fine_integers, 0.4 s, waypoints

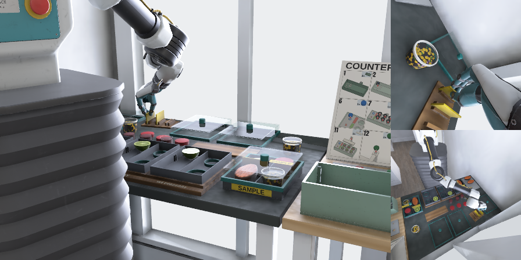R 427 -639 48, 22 -27 -94, 88 48 7, 0, tips 15 41 124, 24 53 126, 6 54 125, -10 40 64, -21 39 58. Base. Camera -847 279 439, 71 -64 -28, -67 -74 -2
42731,-63927,4757,14486,23972,-1656,0,1484,4097,12395,2389,5331,12569,600,5398,12508,-1005,4032,6385,-2134,3915,5770,0,0,0

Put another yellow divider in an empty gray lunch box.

42681,-64003,7018,15514,23409,-1944,0,2284,8497,9495,1789,2931,11269,375,3097,11005,-997,4026,5917,-2034,4015,5470,-4,10,2
